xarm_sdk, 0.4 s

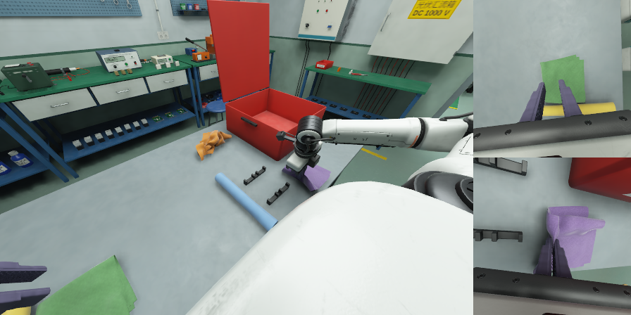R 276 -524 833, 2 -31 -95, 0 -95 31, 4. L 399 163 971, 14 -17 -98, -99 -2 -13, 30. Base. Head -42 42. Camera 132 -56 1307, 55 -50 -67, -67 -74 0
right.set_servo_cartesian([276.4, -524.4, 833.1, 161.7, -0.9, 0.2])
right.set_gripper_position(23)
left.set_servo_cartesian([399.3, 162.9, 970.5, -172.2, -10.0, -90.0])
left.set_gripper_position(199)
base.move(0.0, 0.0, 0.0)
head.move(-41.9, 42.1)

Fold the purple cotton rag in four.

right.set_servo_cartesian([277.1, -511.9, 828.1, 149.2, -0.1, 0.1])
right.set_gripper_position(14)
left.set_servo_cartesian([399.2, 163.0, 970.3, -172.2, -10.0, -90.0])
base.move(-0.1, 0.0, 0.0)
head.move(-41.8, 42.1)
